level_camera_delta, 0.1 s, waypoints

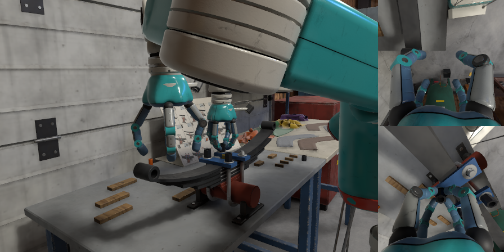R 93 209 838, 0 100 0, -56 0 -83, 21, tips 0 -17 123, 17 0 122, 0 17 123, -17 0 123. L -37 124 496, 1 100 0, 99 -1 11, 77, tips 0 45 123, 45 0 123, 0 -45 123, -45 0 123. Base. Camera 381, 0 17 98, 100 3 0

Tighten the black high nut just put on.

R500500499500499500509t500496500i504500500m500504500r494500500 L500499500499500500501t500500500i500500500m500500500r500500500 B500500499
